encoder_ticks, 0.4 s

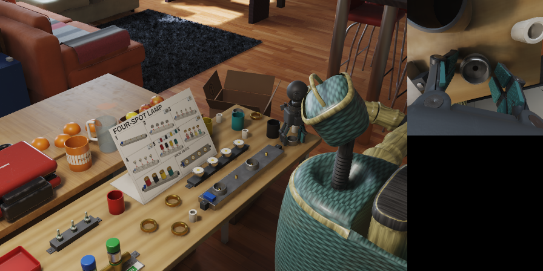R joints 149 97 44 127 -87 -104 68, 484 -523 21, 0 0 -100, -57 -82 1, 70. Torso joints 493. Base. Camera -328 1010 1120, 55 -64 -54, -76 -65 -1
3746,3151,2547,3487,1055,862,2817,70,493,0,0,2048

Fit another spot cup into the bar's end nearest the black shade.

3746,3151,2547,3487,1055,862,2817,44,493,0,0,2048
